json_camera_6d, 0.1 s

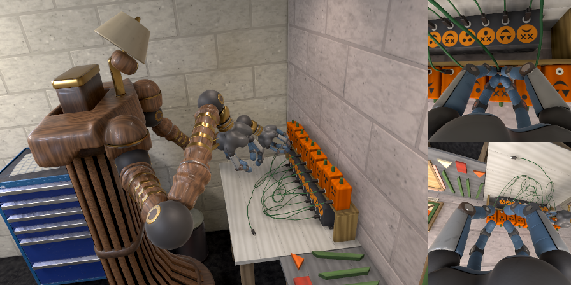R 132 73 1096, 50 70 51, 35 -70 62, 35, tips 0 -27 179, 27 0 179, 0 27 178, -27 0 178. L 402 24 1653, 87 46 18, -31 23 92, 4, tips 0 17 177, 18 -3 177, 2 -7 172, -9 3 172. Base. Camera 986, -10 -89 -44
{"right": {"position": [0.132, 0.073, 1.096], "rotation": [-0.791, 0.137, 0.597, 0.348, -0.701, 0.622], "gripper": 0.035, "thumb": [0.000, -0.027, 0.179], "index": [0.027, 0.000, 0.179], "middle": [0.000, 0.027, 0.178], "ring": [-0.027, 0.000, 0.178]}, "left": {"position": [0.402, 0.024, 1.653], "rotation": [-0.384, 0.859, -0.339, -0.309, 0.226, 0.924], "gripper": 0.004, "thumb": [0.000, 0.017, 0.177], "index": [0.018, -0.003, 0.177], "middle": [0.002, -0.007, 0.172], "ring": [-0.009, 0.003, 0.172]}, "base": [0.000, 0.000, 0.000]}

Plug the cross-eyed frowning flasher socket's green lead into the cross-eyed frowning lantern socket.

{"right": {"position": [0.132, 0.072, 1.096], "rotation": [-0.791, 0.136, 0.597, 0.348, -0.701, 0.622], "gripper": 0.034, "thumb": [0.000, -0.027, 0.179], "index": [0.027, 0.000, 0.179], "middle": [0.000, 0.027, 0.179], "ring": [-0.027, 0.000, 0.178]}, "left": {"position": [0.402, 0.025, 1.652], "rotation": [-0.384, 0.859, -0.338, -0.309, 0.226, 0.924], "gripper": 0.000, "thumb": [0.000, 0.010, 0.173], "index": [0.010, 0.006, 0.172], "middle": [0.000, -0.007, 0.172], "ring": [-0.010, 0.000, 0.172]}, "base": [0.000, 0.000, 0.000]}
